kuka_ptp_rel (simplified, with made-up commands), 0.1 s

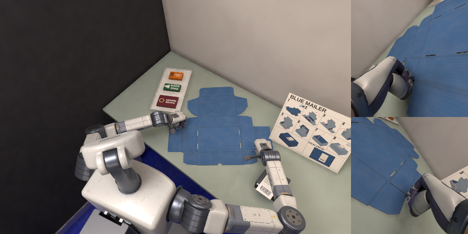R joints 42 61 -63 89 70 -29 -2, 587 -324 13, 12 6 -99, 88 45 14, 0, tips 21 44 81, 17 47 124, 6 44 74, -10 40 66, -22 39 60. L joints 43 38 -64 95 33 -47 30, 592 114 13, 12 -6 -99, -87 47 -14, 0, tips 21 -44 80, 18 -46 123, 6 -43 75, -10 -40 66, -22 -39 60. Torso joints 737. Base. Camera -153 -382 1352, 48 34 -81, 43 -89 -12

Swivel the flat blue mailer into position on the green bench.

R: PTP_REL {A1 0.14, A2 -0.18, A3 0.03, A4 -0.47, A5 0.39, A6 0.02, A7 -0.47}
L: PTP_REL {A1 0.01, A2 -0.16, A3 0.00, A4 -0.05, A5 -0.11, A6 -0.09, A7 0.06}
